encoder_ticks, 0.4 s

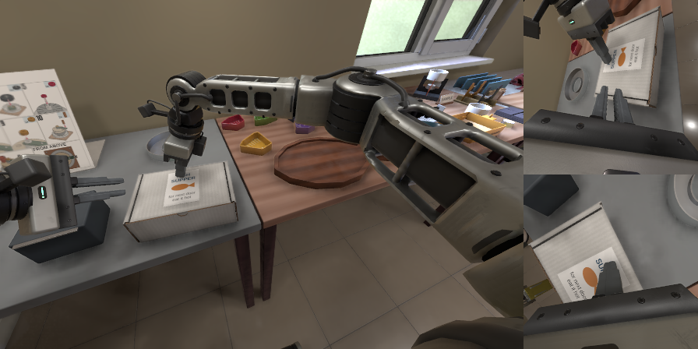R joints 92 7 -92 68 -83 70 -14, 527 68 93, 10 33 -94, 96 -28 0, 0. L joints 88 77 -93 127 -99 32 -53, 454 176 140, 56 -59 -58, -71 2 -71, 12. Torso joints 391. Base. Camera 119 -24 411, 71 -21 -67, -28 -96 0
3091,2133,1002,2821,1101,2839,1888,0,3053,2918,985,3489,920,2410,1444,12,391,0,0,2048

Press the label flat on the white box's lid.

3122,2167,987,2930,1106,2830,1966,0,3054,2946,996,3457,1020,2415,1331,12,391,0,0,2048
